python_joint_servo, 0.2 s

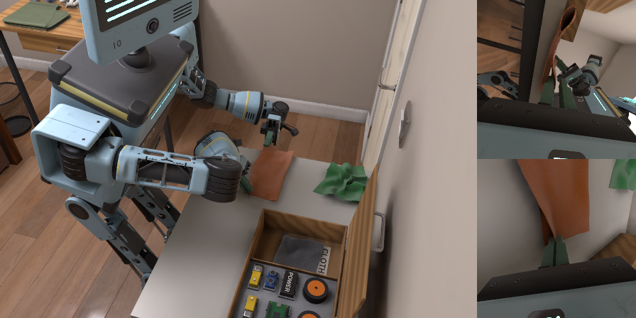R joints 103 -9 -119 106 42 -87 38, 370 79 20, 57 1 -82, 82 0 57, 2. L joints 25 32 3 71 120 -102 -10, 377 302 19, 0 -100 0, 5 0 100, 12. Torso joints 437. Base. Camera 642 -878 1096, -22 69 -69, 96 29 -2
right.servo_j([1.801, -0.153, -2.081, 1.849, 0.738, -1.510, 0.659])
right.gripper.move(0.002)
left.servo_j([0.436, 0.556, 0.054, 1.239, 2.094, -1.787, -0.176])
left.gripper.move(0.012)
torso.move(0.437)
base.move(0.000, 0.000, 0.000)

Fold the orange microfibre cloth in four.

right.gripper.move(0.000)
left.servo_j([0.443, 0.564, 0.059, 1.226, 2.095, -1.799, -0.190])
